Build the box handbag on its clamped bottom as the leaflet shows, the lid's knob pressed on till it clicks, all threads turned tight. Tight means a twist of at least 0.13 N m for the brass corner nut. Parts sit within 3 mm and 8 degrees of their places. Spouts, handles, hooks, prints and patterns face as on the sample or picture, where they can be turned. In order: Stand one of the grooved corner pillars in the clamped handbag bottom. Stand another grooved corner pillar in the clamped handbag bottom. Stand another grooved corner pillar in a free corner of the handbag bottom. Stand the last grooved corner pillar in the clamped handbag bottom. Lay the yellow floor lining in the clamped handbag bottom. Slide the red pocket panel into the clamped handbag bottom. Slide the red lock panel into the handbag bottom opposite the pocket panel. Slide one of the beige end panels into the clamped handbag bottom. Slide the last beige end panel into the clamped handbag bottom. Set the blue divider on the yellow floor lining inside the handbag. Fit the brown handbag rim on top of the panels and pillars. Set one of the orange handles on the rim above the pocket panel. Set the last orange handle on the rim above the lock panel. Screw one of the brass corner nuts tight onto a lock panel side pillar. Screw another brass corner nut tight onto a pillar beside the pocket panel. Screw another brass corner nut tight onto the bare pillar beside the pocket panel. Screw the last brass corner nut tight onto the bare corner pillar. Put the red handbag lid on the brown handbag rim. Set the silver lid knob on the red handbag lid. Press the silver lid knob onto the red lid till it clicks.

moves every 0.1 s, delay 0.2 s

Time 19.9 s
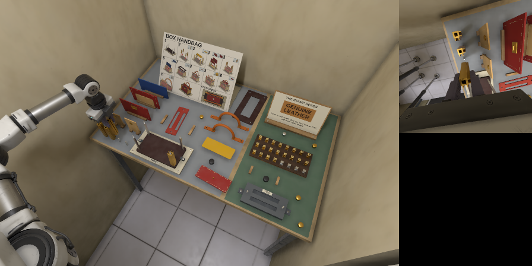C557 R394707406500600500545500589021e342642333

R544472478e511491505
R544480478e510502509
R537489482
R528495487
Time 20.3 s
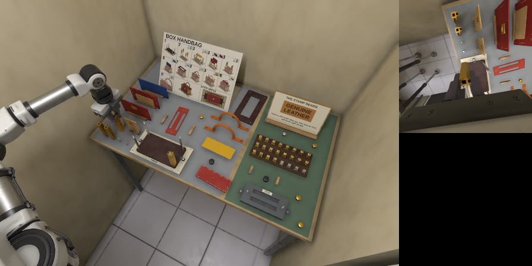C557 R411694397500600500545500589021e346637335

R516503492
R507509496
R502509499
hold
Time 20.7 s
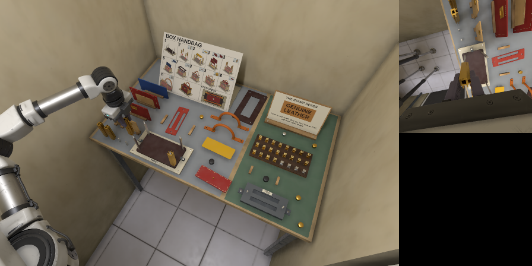C557 R418695393500600499545501589021e349637337

hold
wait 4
R499504500
R498508500500500499500
R498512500
